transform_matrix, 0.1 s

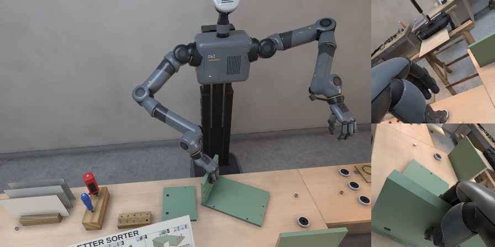R 548 -132 121, 0 -1 -100, 59 81 -1, 9, tips 14 35 123, 25 59 124, 6 62 125, -14 64 121. L 550 419 329, 14 2 -99, -95 -26 -14, 30, tips 17 -23 124, 26 -70 125, 6 -70 125, -15 -71 121. Base. Camera 1324 -240 1084, -78 1 -63, 6 100 -6
right matrix: -0.809 0.588 -0.002 0.548 0.588 0.809 -0.009 -0.132 -0.003 -0.009 -1.000 0.121; gripper: 0.009; thumb: 0.014 0.035 0.123; index: 0.025 0.059 0.124; middle: 0.006 0.062 0.125; ring: -0.014 0.064 0.121
left matrix: 0.264 -0.954 0.143 0.550 -0.964 -0.264 0.022 0.419 0.016 -0.144 -0.989 0.329; gripper: 0.030; thumb: 0.017 -0.023 0.124; index: 0.026 -0.070 0.125; middle: 0.006 -0.070 0.125; ring: -0.015 -0.071 0.121
base: 0.000 0.000 0.000

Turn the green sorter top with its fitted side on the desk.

right matrix: -0.701 0.713 -0.010 0.528 0.713 0.701 -0.003 -0.118 0.005 -0.009 -1.000 0.122; gripper: 0.000; thumb: 0.025 0.080 0.095; index: 0.023 0.035 0.112; middle: 0.006 0.046 0.117; ring: -0.013 0.054 0.118
left matrix: 0.265 -0.954 0.144 0.550 -0.964 -0.264 0.023 0.420 0.016 -0.145 -0.989 0.329; middle: 0.006 -0.070 0.124; ring: -0.015 -0.071 0.120
